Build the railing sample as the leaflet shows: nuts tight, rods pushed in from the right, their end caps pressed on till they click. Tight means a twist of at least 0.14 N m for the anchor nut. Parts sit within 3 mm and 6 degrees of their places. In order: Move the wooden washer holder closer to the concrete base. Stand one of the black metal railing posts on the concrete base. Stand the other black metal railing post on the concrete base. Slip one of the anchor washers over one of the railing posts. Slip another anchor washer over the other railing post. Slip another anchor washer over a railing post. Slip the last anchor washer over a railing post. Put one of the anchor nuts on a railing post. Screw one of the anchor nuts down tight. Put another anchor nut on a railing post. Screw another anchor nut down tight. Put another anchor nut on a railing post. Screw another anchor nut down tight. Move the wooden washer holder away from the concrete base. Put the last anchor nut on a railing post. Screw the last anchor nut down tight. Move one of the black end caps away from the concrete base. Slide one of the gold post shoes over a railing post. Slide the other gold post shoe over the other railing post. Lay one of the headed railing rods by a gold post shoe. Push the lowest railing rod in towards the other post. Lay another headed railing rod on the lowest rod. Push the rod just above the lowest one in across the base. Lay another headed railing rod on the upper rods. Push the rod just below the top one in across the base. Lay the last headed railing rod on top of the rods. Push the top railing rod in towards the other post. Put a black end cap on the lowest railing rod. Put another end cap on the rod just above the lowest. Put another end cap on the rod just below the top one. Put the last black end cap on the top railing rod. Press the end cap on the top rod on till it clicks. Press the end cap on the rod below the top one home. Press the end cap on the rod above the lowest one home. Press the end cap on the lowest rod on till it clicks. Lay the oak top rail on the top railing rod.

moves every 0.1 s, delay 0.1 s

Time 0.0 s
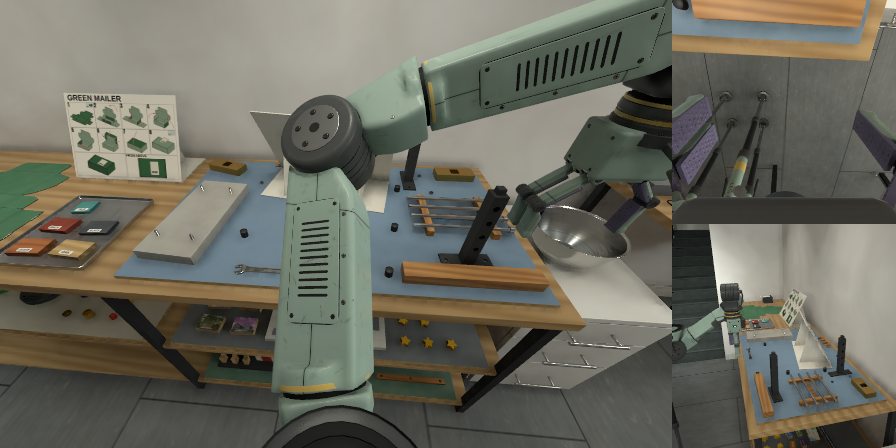C542 R584560316500600500600500497120e501533323

hold
R500497500
R500490500e500491500
R500482500e500482500
R500478500e500478500
R500481500e500480500
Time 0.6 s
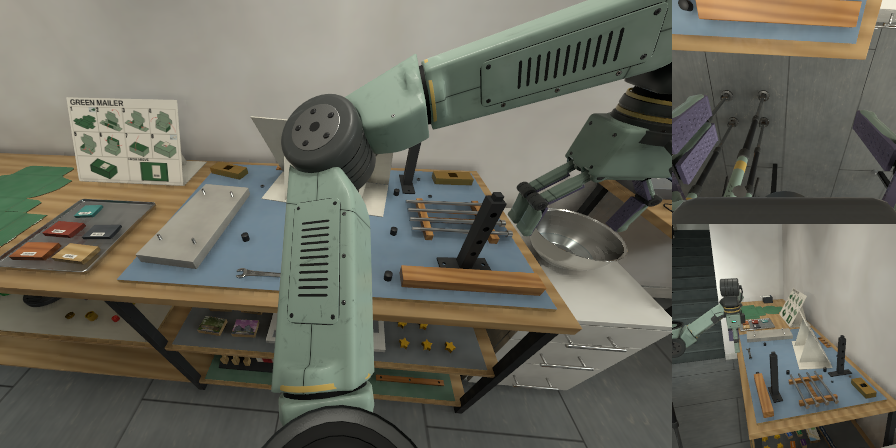C542 R584559316500600500600500497120e501534323

R500487500e499485501
hold
R500499500
hold
hold
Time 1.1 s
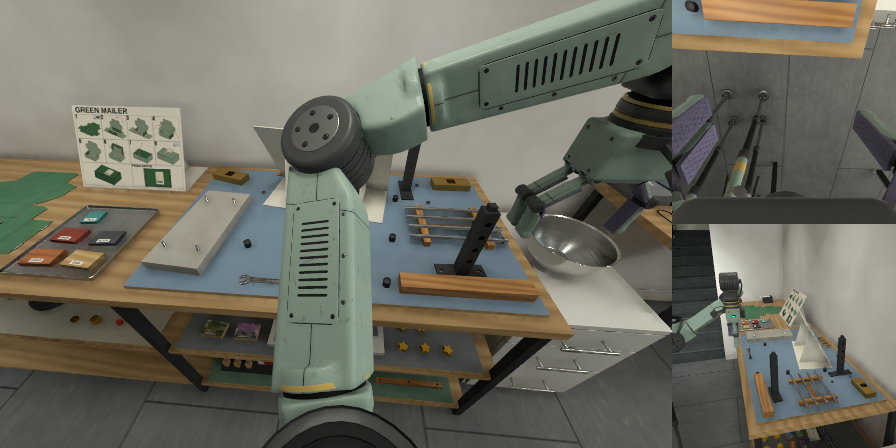C542 R584560316500600500600500497120e501534323

hold
hold
B502503500
B505507500
B508512500
B511516501
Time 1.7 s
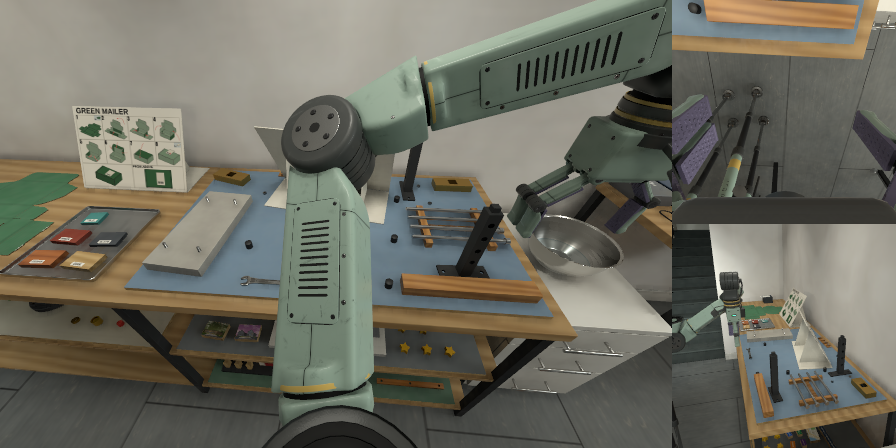C542 R584560316500600500600500497120e502533323

B514521501
B517525501
B519529501
B521532501
B523535501
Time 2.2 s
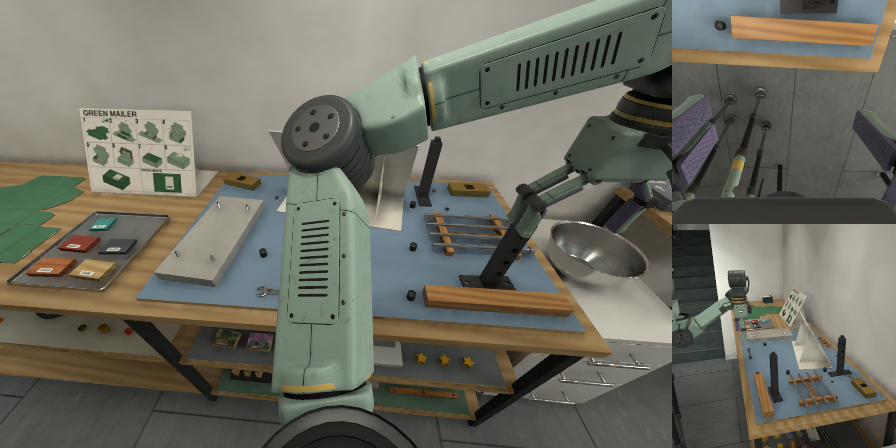C542 R584560316500600500600500497120e503533322

B525537501
B527539502
B527540502
B528542501
B529543501
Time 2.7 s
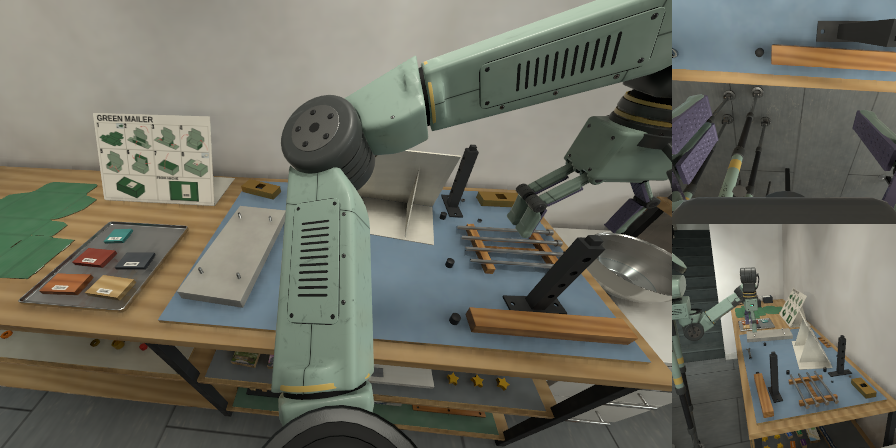C542 R584560316500600500600500497120e503533322

B529544502
B529543502
B528542501
B527540501
B525538501
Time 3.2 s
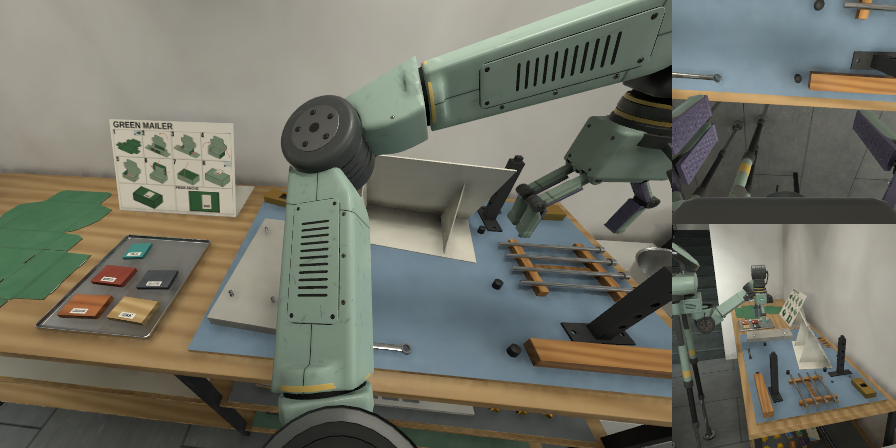C542 R584560316500600500600500497120e503533322

B525537501
B523533501
B520530502
B518527501
B516524501
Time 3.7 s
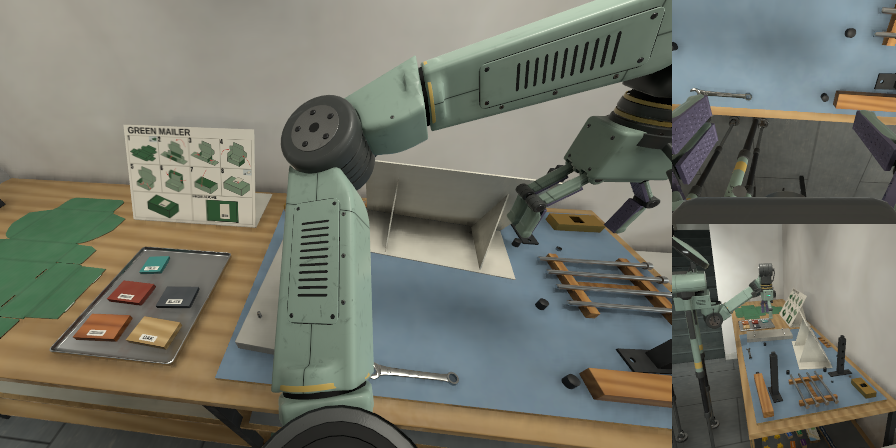C542 R584560316500600500600500497120e502533322

B513520501
B510514501
B507509500
B503505500
hold
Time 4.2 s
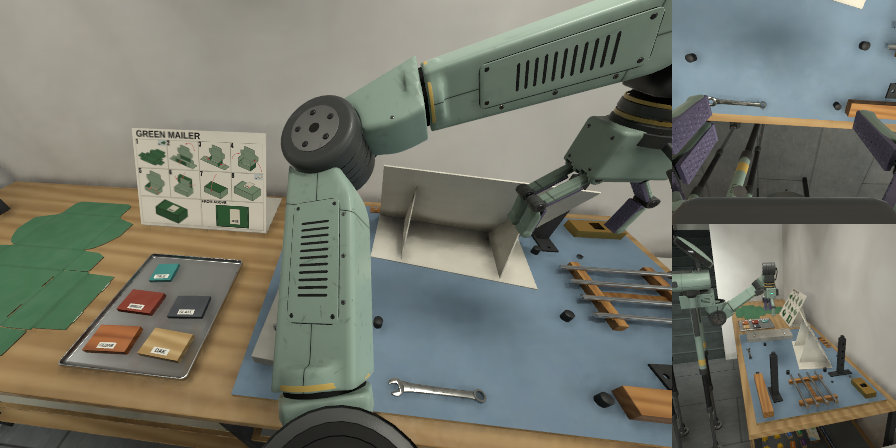C542 R584560316500600500600500497120e501533323

hold
hold
hold
hold
hold
R502498505499495500460
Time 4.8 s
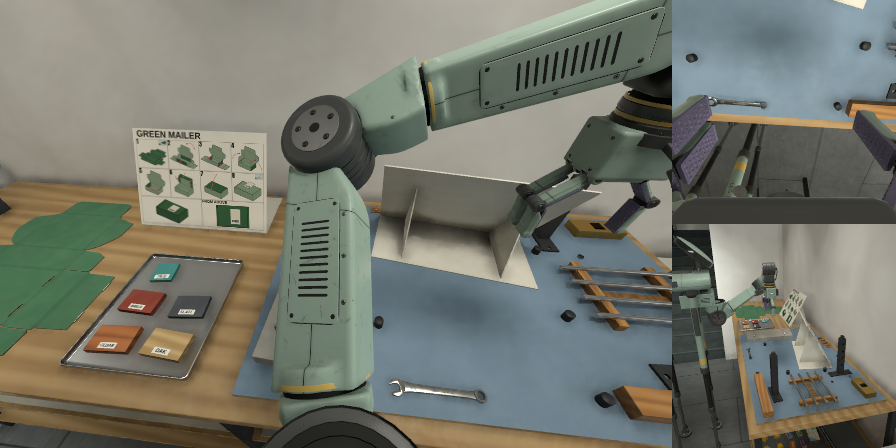C542 R584560316500600500600500497120e501533323

R503497511499489499460
R504495515499485498460
R505494517499483498460
R503495518498481499460
R501496518498481499460
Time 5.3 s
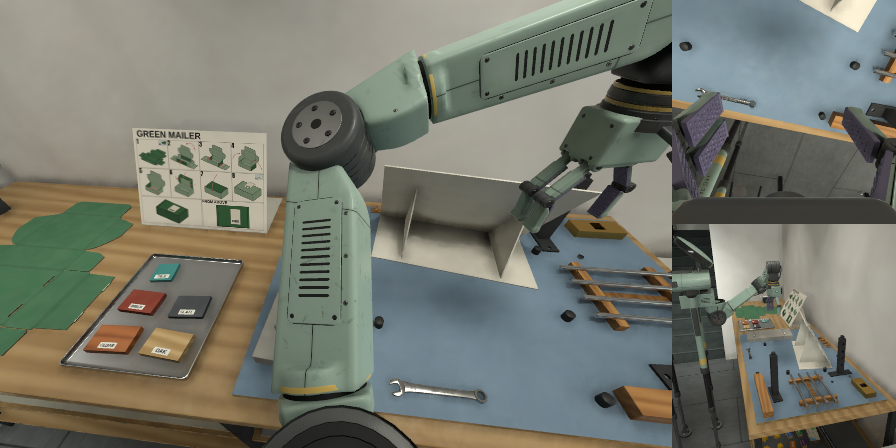C542 R586557322502600498598498518101e501532323

R498496519498481499460
R497495519499481499461
R497496518499482499500
R496497518498481498500
R495497519498481498500
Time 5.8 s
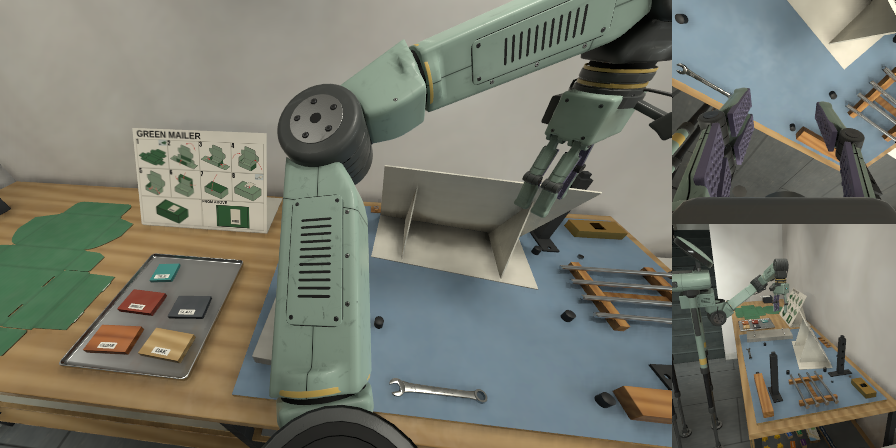C542 R585555332505600496586498551055e500530321

R494497519498482499500
R495498518498482500500e499505503
R495499518498481500500e500508505
R494500518498481499500e498505503
R494499517498482499500
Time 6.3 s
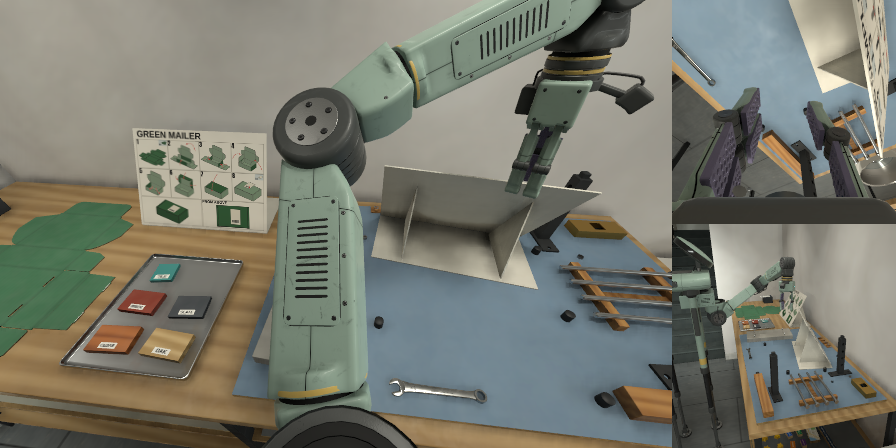C542 R582554342509599494562500578044e499532322

R493499517498481500500
R493500517498481500500
R493501517498482499500
R492501518497481499500
R492501517497481500500
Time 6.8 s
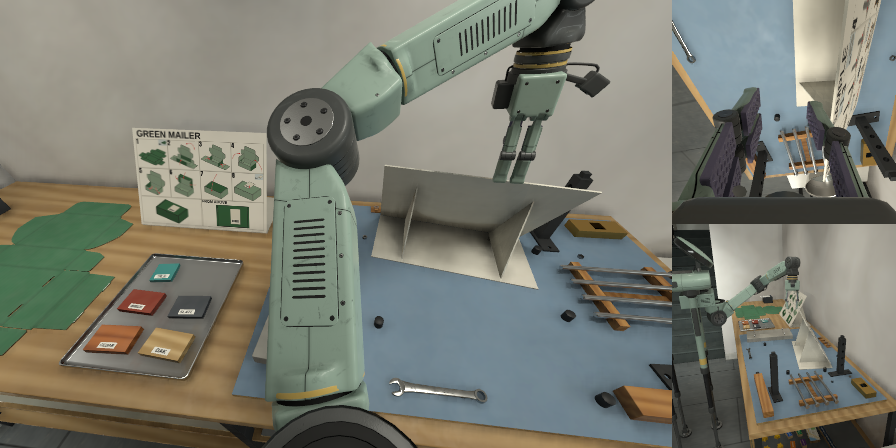C542 R579554351512599493534503594044e497531322

R492502517497481500500
R492502516498482500500
R492502517498482500500
R492503517497482500500
R491504516497481500500
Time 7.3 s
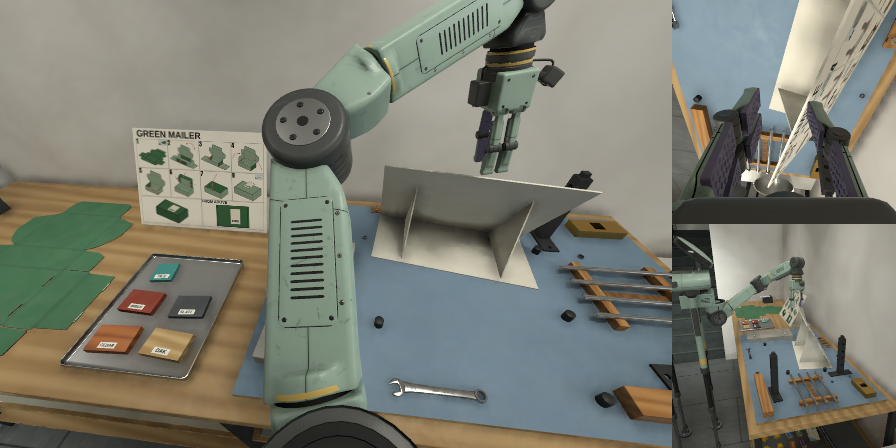C542 R574555361515599492495509600044e495531322

R490504516497482500500
R490504516497482500500
R491505516497481500500
R491506516498481501500
R490505515498482501500
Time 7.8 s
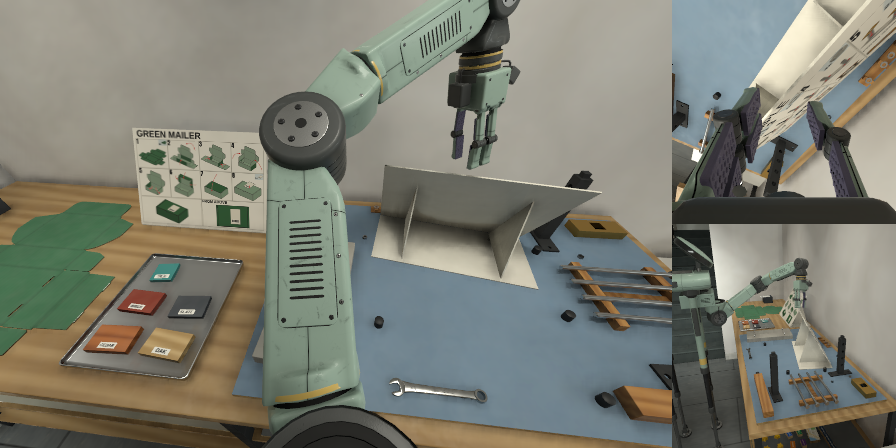C542 R569557370518598492461515591043e494532322

R490506515497482500500
R490506515497481500500
R490507515497481500500
R490507515497482500500
R490508515497482501500
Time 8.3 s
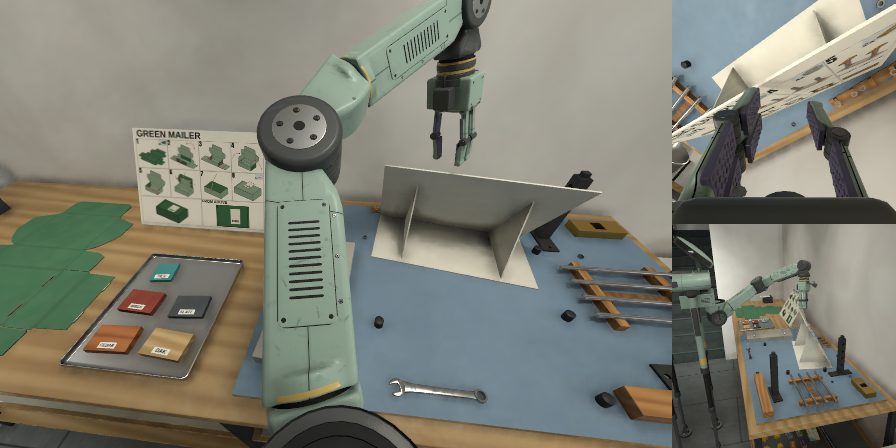C542 R564560379520598493432519570044e492533323

R490509515497481501500
R490508514497482501500
R489509514497482501500
R490510514497481500500
R490510514497481500500
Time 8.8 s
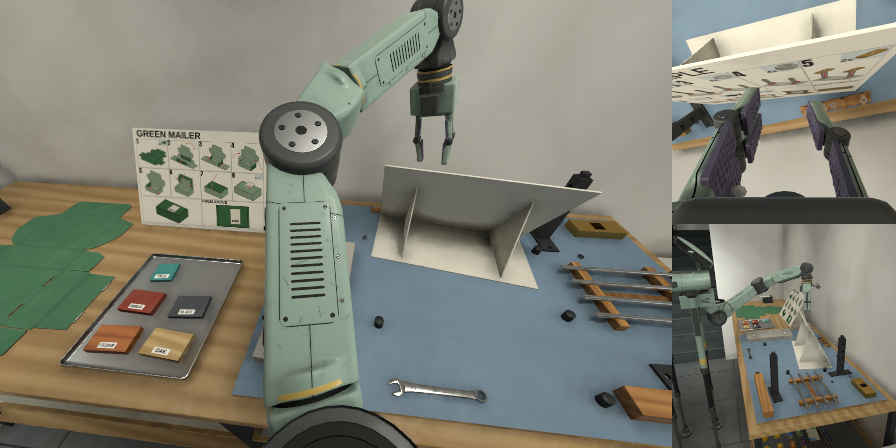C542 R558565387521598494411522541044e492535324

R489510513497482501500
R490511513497482501500
R490511514497481501500
R490511513497481501500
R490512512497482501500
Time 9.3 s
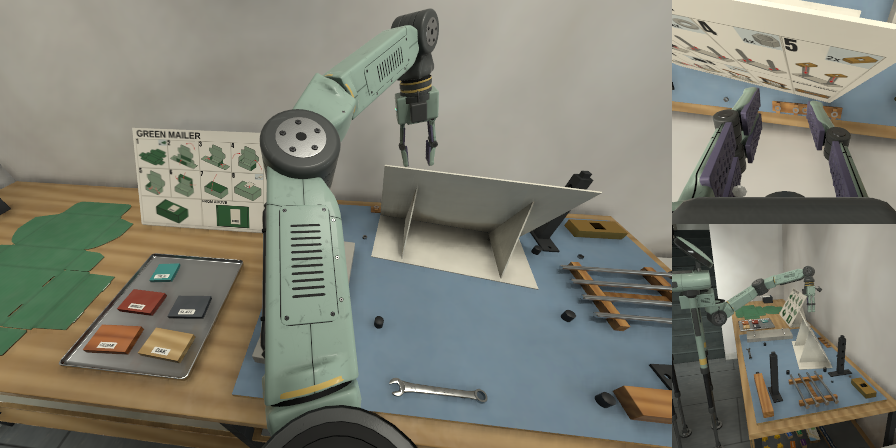C542 R552571394522597496403522505044e491538325

R489513513497482501500
R490513513497482501500
R490514513497481501500
R490514512497481501500
R489514512497481502500
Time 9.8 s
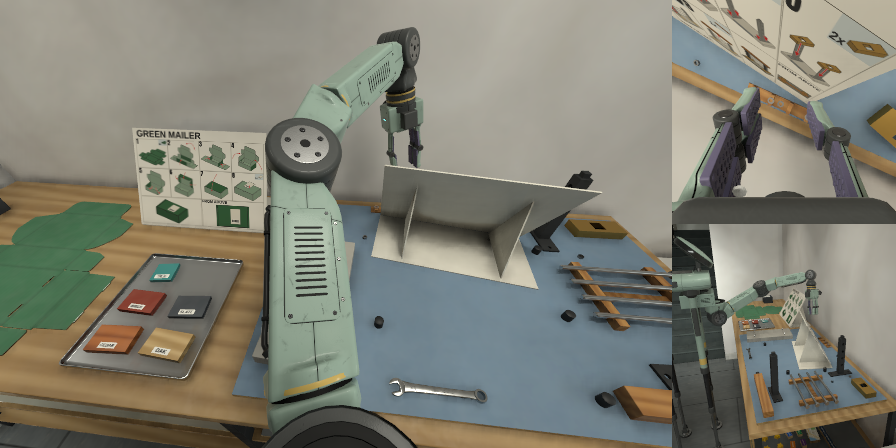C542 R547578401522598497407520470044e491541326

R490514512498482502500
R490515512498482501500
R490515511498482501500
R490516511497481502500
R491517511497481502500
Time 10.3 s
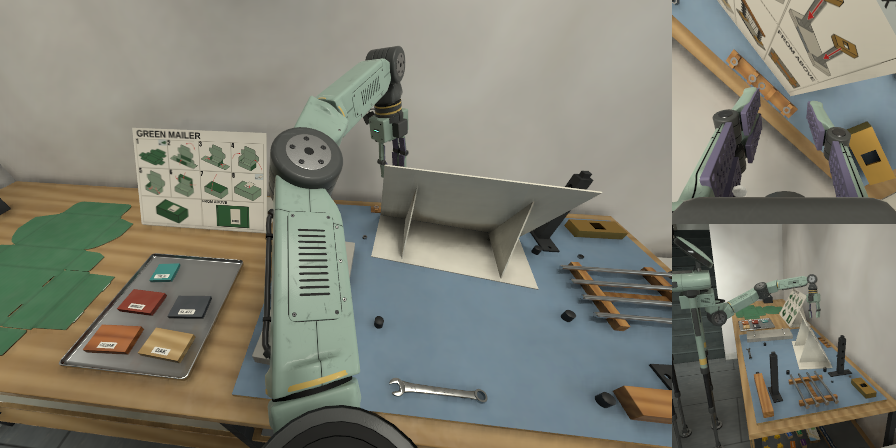C542 R541586408520598499423515439044e491544328

R492517511498481502500
R491516511499481502500
R491517510499482502500
R491518511498481502500
R492517510498482502500
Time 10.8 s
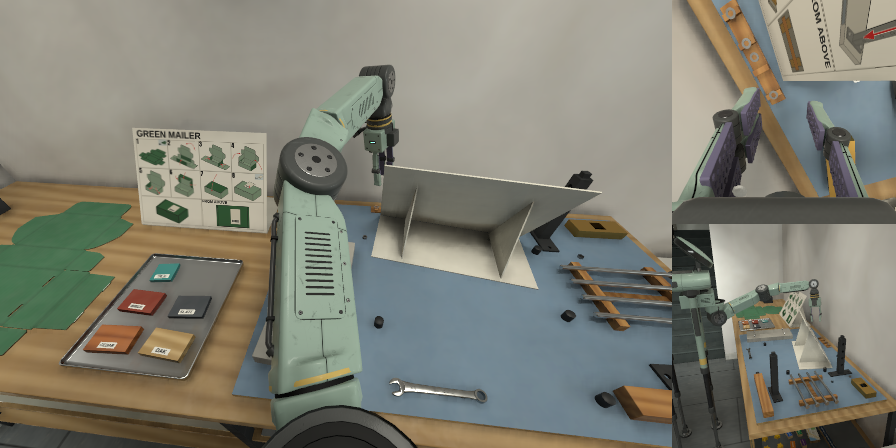C542 R536595414516599502449510414044e493549330

R492518510499482502500
R492518510499481502500
R492518509499482502500
R494515508500485502500
R495512506500488502500
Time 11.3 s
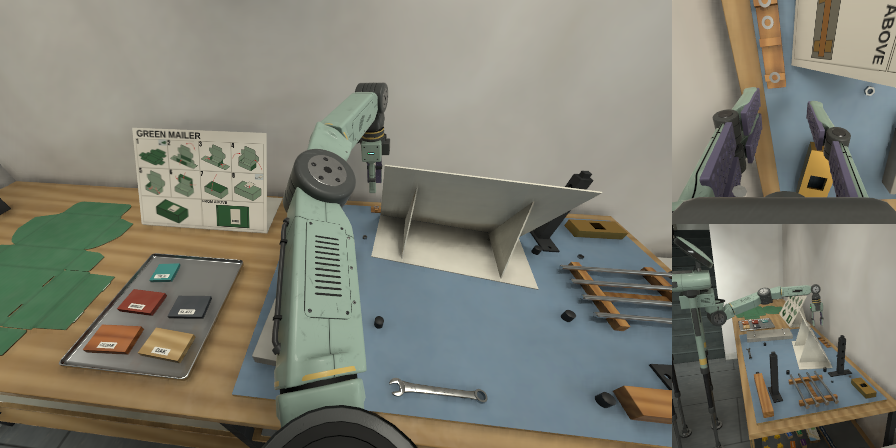C542 R531605419512599503482505402044e496554332

R497506504500493502500
R499502502500497501500
hold
hold
R502507500
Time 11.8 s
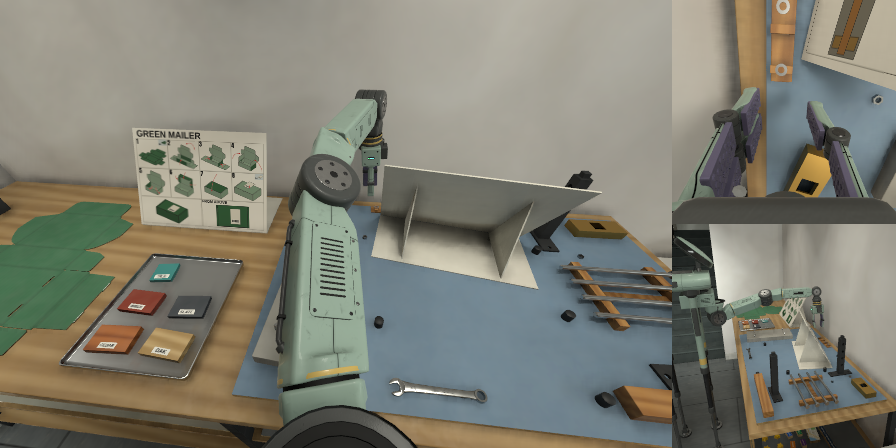C542 R530609421509600504494505400044e498556332

R504514501500501500500
R507523502500502500500
R508528503
R508530503500501500500
R507528502500501500500
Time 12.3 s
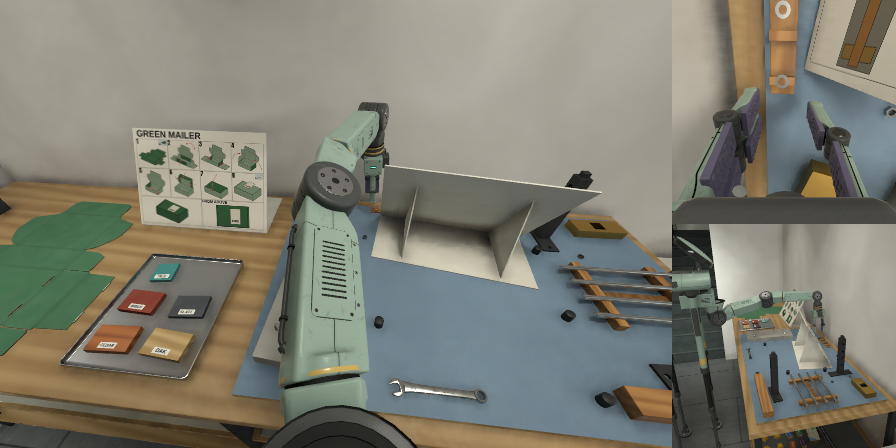C542 R533618422509600504492505400044e499560334

R506522501
R504517500
R502512501
R501508501
R500504500
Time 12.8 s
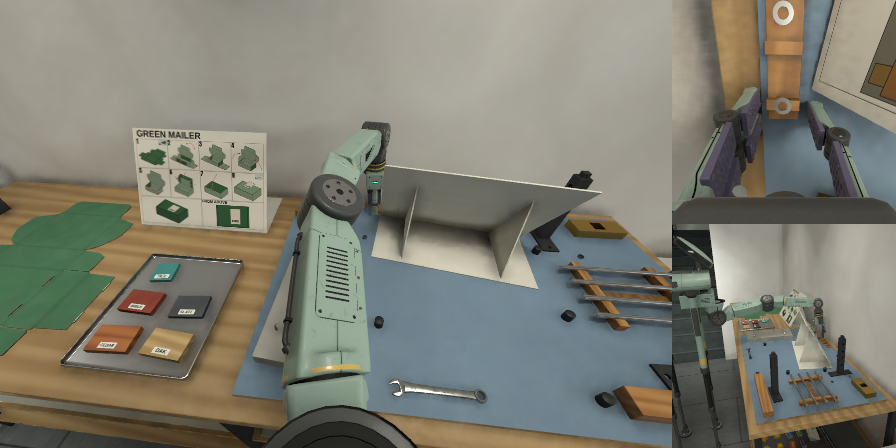C542 R535629422509600504491505400044e500566335

hold
hold
R500502501501500500481
hold
hold
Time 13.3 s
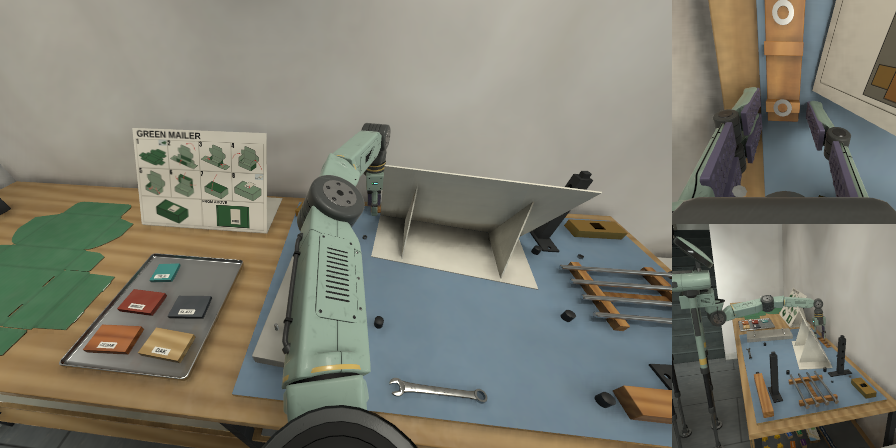C542 R535630422509600504491505401043e500566335

hold
hold
hold
hold
R500502501500500500492
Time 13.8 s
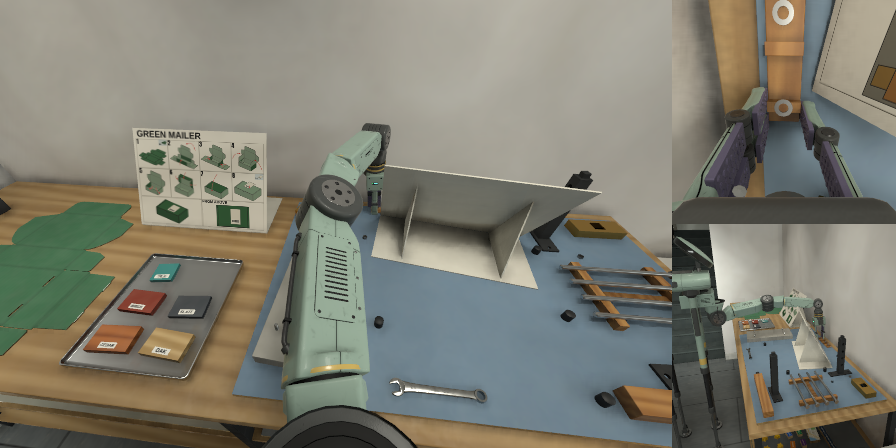C542 R535630422509600504491505401029e499566335

hold
hold
R500502501500500500504
hold
hold
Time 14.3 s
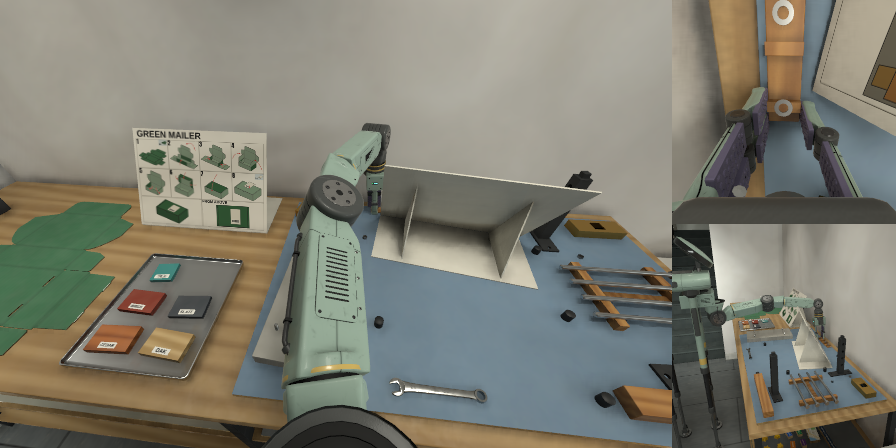C542 R535630423509600504491505401029e500566335

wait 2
R499501500
R498498500
R496493499
R495488498
R495486498
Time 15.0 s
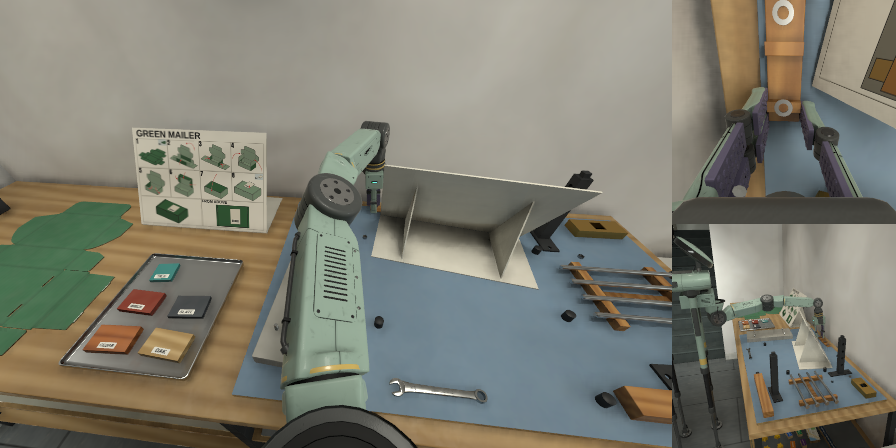C542 R534628422509600504491505401029e499565334

R495487499
R496491500
R498494500
hold
R500499500
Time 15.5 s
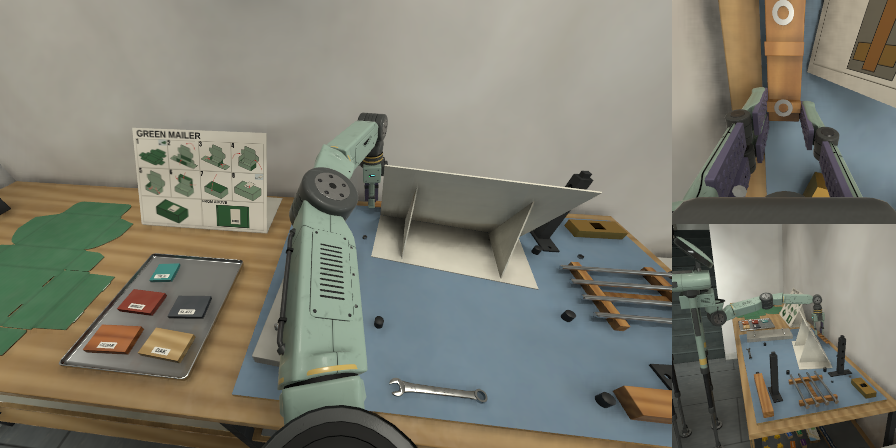C542 R532622422509600504491505401029e497562334

hold
hold
R497500499
R492499499
R485497500500500499500e490493498
R478496500e485493497
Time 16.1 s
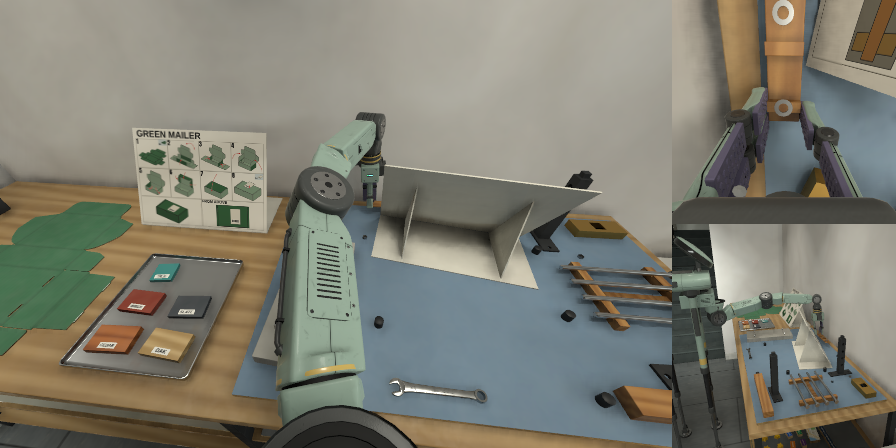C542 R530622422509600504491505401029e496562334

R471495500
R465495500
R462494500
R463494499
R461494499
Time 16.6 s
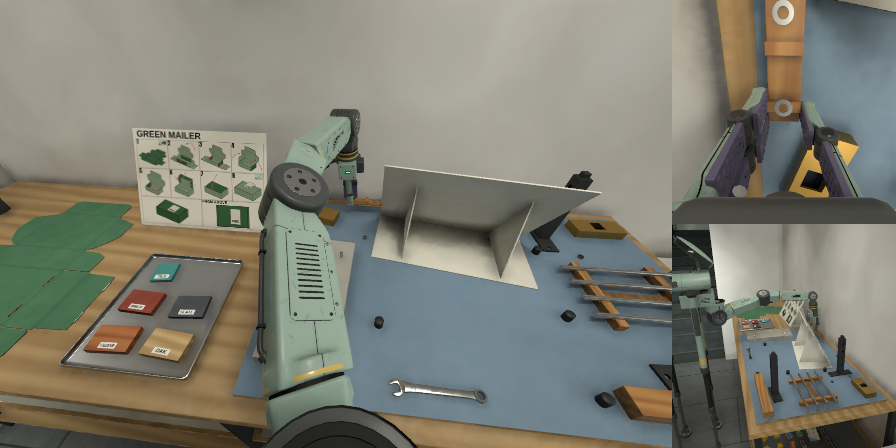C542 R512620422510599504491505401029e486559332

R461493500
R461493499
R464494496
R469495486
R475495474
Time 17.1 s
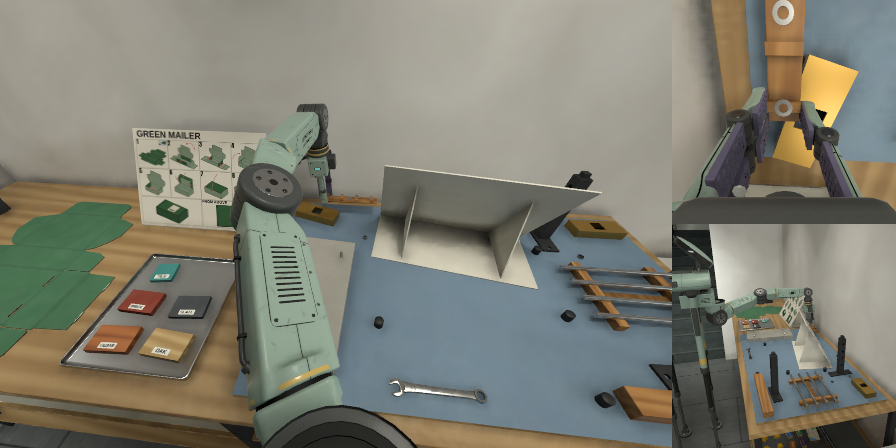C542 R492616420510599504491505401029e475558328

R485496464
R494497458
R498499456e462486469
R498499456e461500470
R498498456e462509472
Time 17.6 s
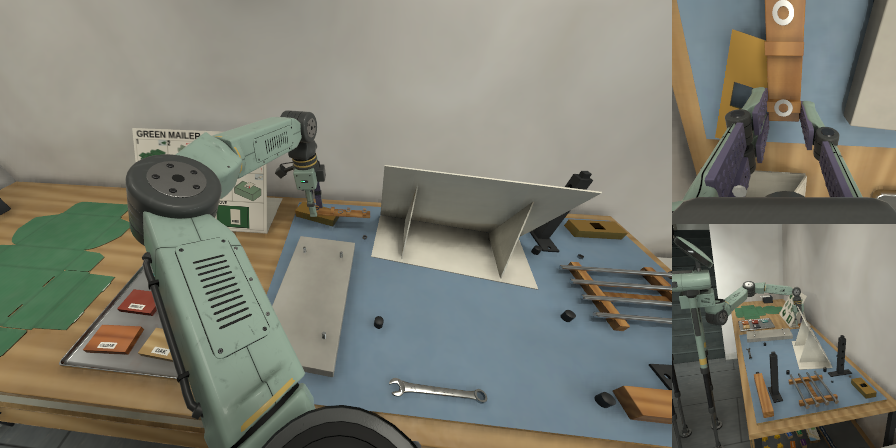C542 R486615399509599505491506401029e453546313

R498498458e468507472
R498499457e470509472
R499498458e475505472
R498498457e479498470
R499499457e481496469
